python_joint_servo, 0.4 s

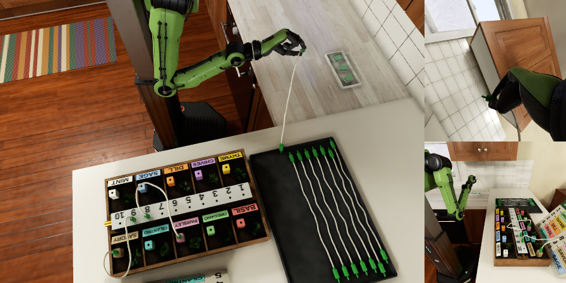R joints -17 9 137 -19 -22, 482 -181 1213, 91 -24 -35, 42 44 79, 0, tips 17 36 124, 17 59 125, 7 45 63, -10 43 55. Torso joints 876. Base. Camera 216 -874 1934, -3 43 -90, 100 3 -2
arm.servo_j([-0.289, 0.159, 2.397, -0.334, -0.376])
arm.gripper.move(0.000)
arm.move_thumb(0.017, 0.036, 0.124)
arm.move_index(0.017, 0.059, 0.125)
arm.move_middle(0.007, 0.045, 0.063)
arm.move_ring(-0.010, 0.043, 0.055)
torso.move(0.876)
base.move(0.000, 0.000, 0.000)

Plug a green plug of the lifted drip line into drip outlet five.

arm.servo_j([-0.286, 0.061, 2.392, -0.031, -0.473])
arm.move_thumb(0.018, 0.054, 0.118)
arm.move_index(0.019, 0.042, 0.119)
arm.move_middle(0.007, 0.044, 0.063)
